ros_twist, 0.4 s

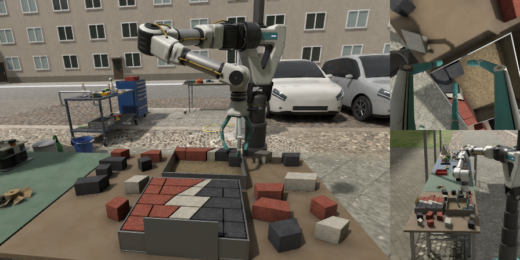R 302 -276 79, 0 0 -100, 16 -99 0, 73, tips 0 -44 200, 36 21 199, -38 22 200. Base. Camera 1026 -657 404, -92 26 -28, 28 96 -2

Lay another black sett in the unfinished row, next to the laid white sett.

twist: {linear: {x: 0.043, y: 0.204, z: 0.006}, angular: {x: -0.01, y: 0.02, z: 1.41}}
gripper: {position: 0.073}
thumb: {thumb_x: 0.000, thumb_y: 0.000, thumb_z: 0.000}
index: {index_x: 0.000, index_y: 0.000, index_z: 0.000}
middle: {middle_x: 0.003, middle_y: -0.003, middle_z: 0.000}
cmd_vel: {linear: {x: 0.000, y: 0.000}, angular: {z: 0.000}}
